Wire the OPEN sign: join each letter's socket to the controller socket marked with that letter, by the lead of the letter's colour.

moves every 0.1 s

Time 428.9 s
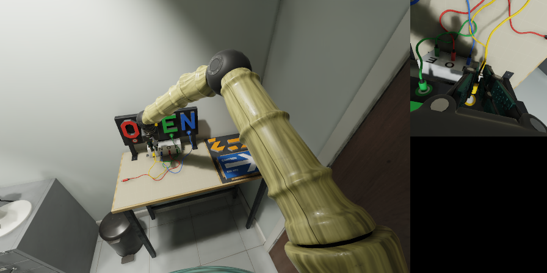C539 R425656428491596527404499474011e515533358

R498501512
hold
hold
hold
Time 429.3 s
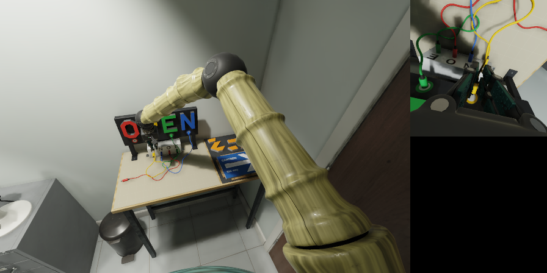C539 R424657430492596528403500474011e512535358

hold
hold
R499500503
R497501507499501500500
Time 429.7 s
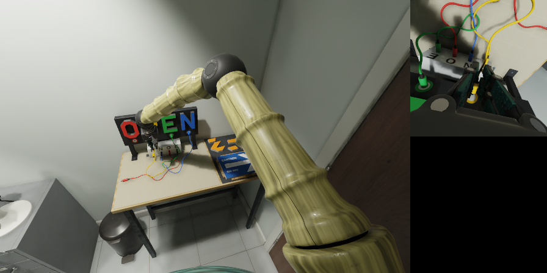C539 R424657431492596528403500474011e512535358

R496501508
R497501507
R498499505
R499499504
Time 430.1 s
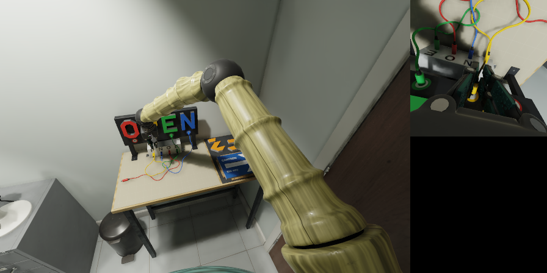C539 R423657434493596527403500475011e511538359

R499497504
R499494504
R499492504
R499491505
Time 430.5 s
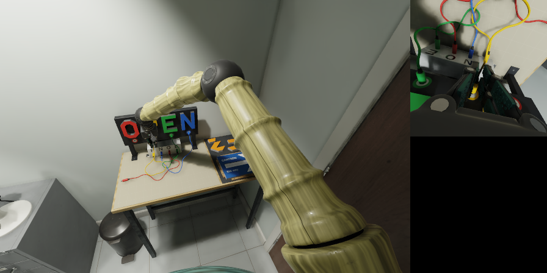C539 R423656434493596526403500475011e511539359

R499493507
R498497508
R498499509
R498500509
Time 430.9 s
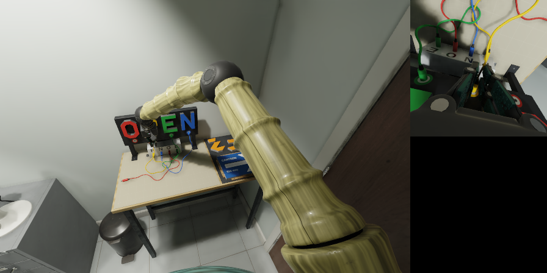C538 R422655436493596526403500475011e511540360

R498499508
R499498506
R499499504
R500500502e503498500
R500500500e503498500
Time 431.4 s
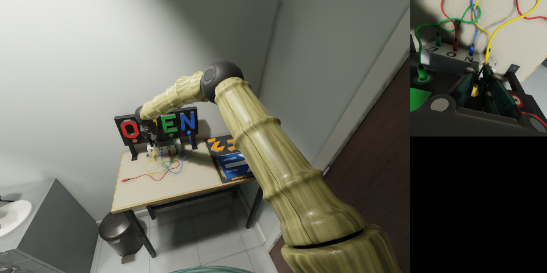C539 R422655435493596527403500475011e511539360

R501499499
hold
R500499499
hold
hold
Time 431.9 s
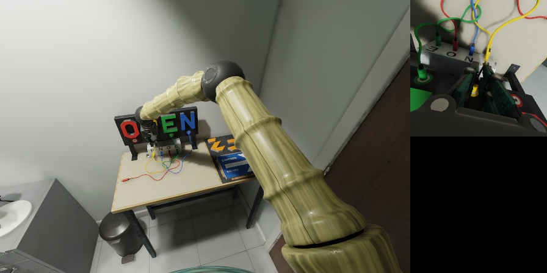C539 R423655435493596527403500474011e512539359

R500499499500500500518
hold
hold
hold
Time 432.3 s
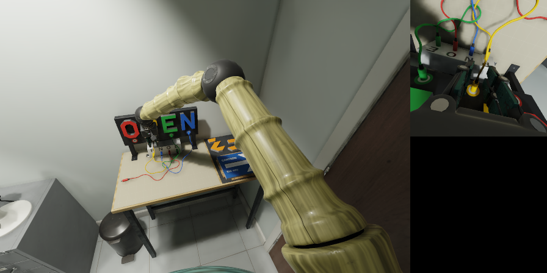C539 R423655435493596527403500474029e512539359

R501495496
R502485490
R502475483501494503500
R501470475502483508500
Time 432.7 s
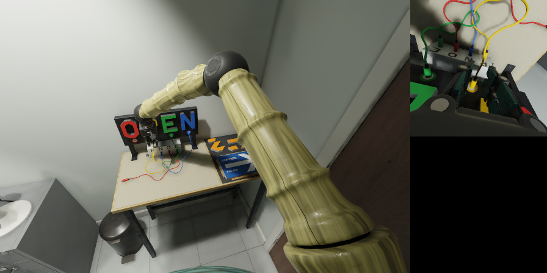C539 R423649431490596527404498471029e515532358

R496476471503476511500e547481505
R488489471504472512500
R480504473507470511500
R477513475510470509500
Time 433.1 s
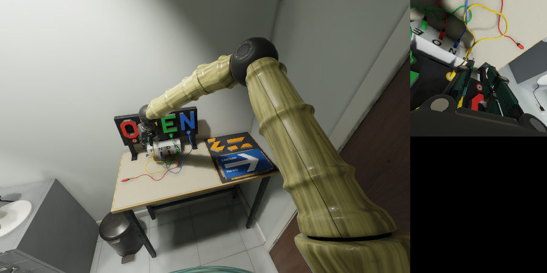C539 R418644418464590525425488435029e530528360

R477518475512471505500e508518509
R480521477513471501500e500520508
R482524479512471496500e493522507
R483527480511472491500e488526507
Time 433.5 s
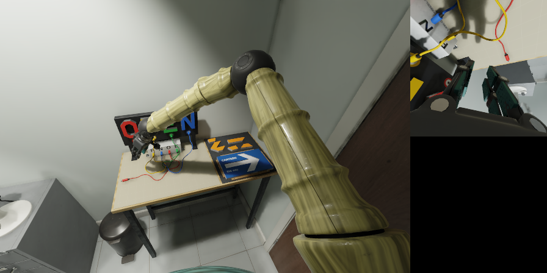C539 R409653408452585522461502408029e530536364

R484528482508474486500e484531507
R486527483505475482500e479533505
R488527485501476480500
R489527485498477478500
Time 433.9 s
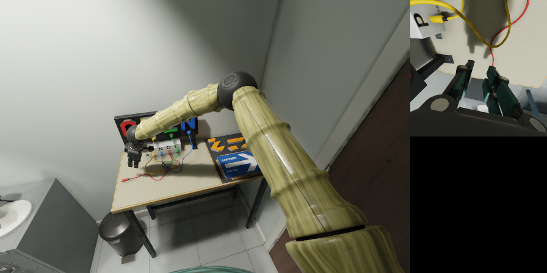C539 R403665401468594513501514401029e521550366

R490527487496479479500
R491527490495481480500
R494525493495486485500
R496522495497493492500e480525495
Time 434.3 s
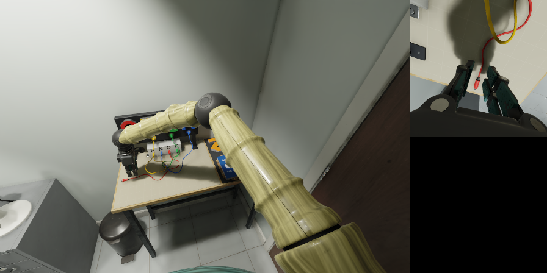C539 R400676396494600500532502405029e505564363

R498515498
hold
hold
hold
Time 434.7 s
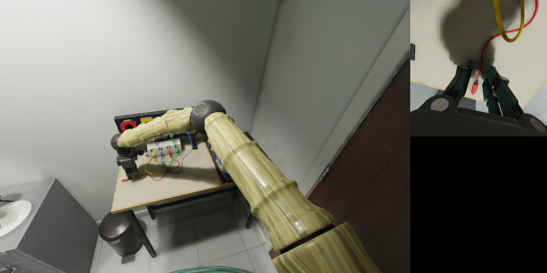C539 R399681396497600499533500406029e502569362

hold
R495506497500499500500
R490512494
R489513494
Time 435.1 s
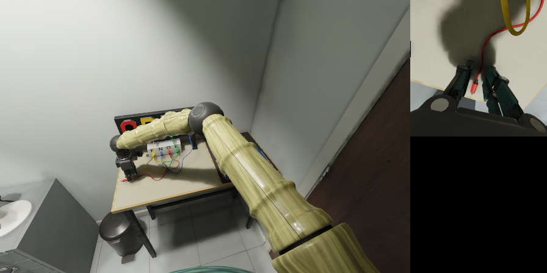C539 R397683395497600499534500406029e500571361

R492509496
R497504497
R500501499500500500470
hold
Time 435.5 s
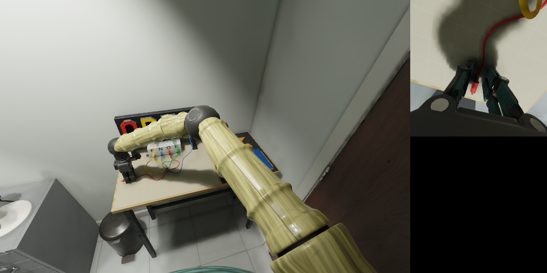C539 R395685394497600499534500406028e497572360

hold
hold
hold
hold
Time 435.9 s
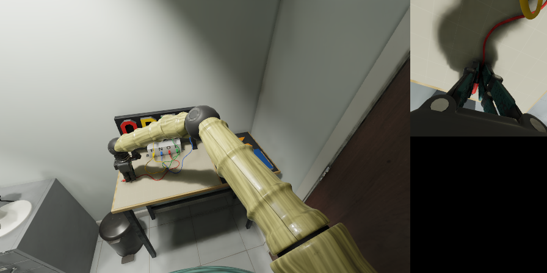C539 R395686394497600499534500406011e498572360

R499489499501501501500
R499477500502504503500
R500472503507513509500e518466504
R501474506511521515500e520457503
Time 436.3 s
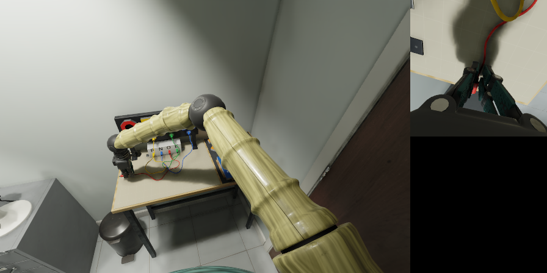C539 R395677395488599508520511403011e502563361

R503478509511524517500e514454498
R503481511508526516500e506456492
R503483513504528515500e499463490
R504483515501529515500e496466488
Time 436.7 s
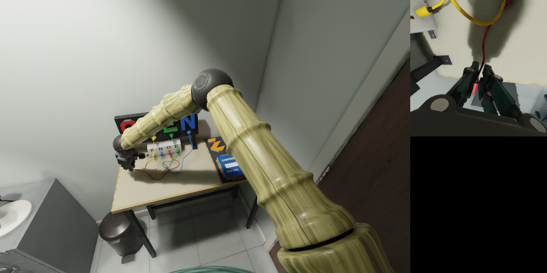C539 R396668400472592527476520405011e505544359

R505483516497530513500e497476491
R506484516493531510500e501487496
R506484517490531507500
R505484517489531505500
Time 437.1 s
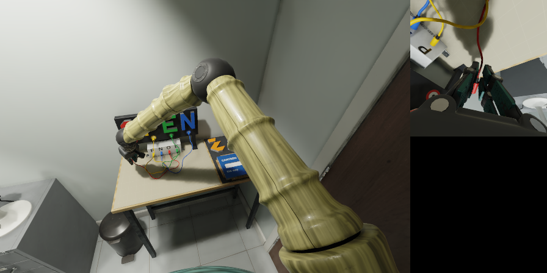C539 R399661407473591530433504426011e505537356

R504485518489531502500
R503487520491531499500e492506498
R500492523493529497500e483512496
R497498524496525496500e477516494
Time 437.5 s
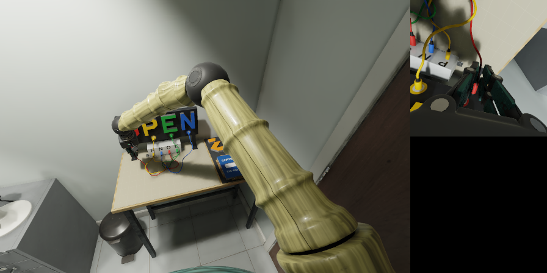C539 R399656417487595527407498463011e501540355

R495501521498517497500e481516495
R495501518500508499500e487514498
R498500510e494508500
R500499503501500500500
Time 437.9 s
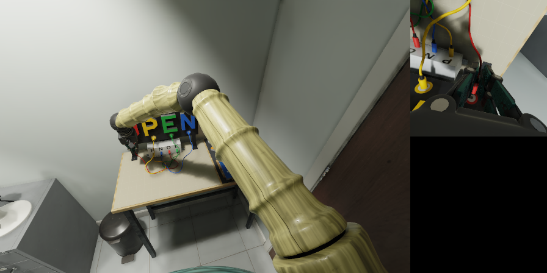C539 R398657423492596528403500474011e495546354

hold
R499500499
R499500500
R498500502
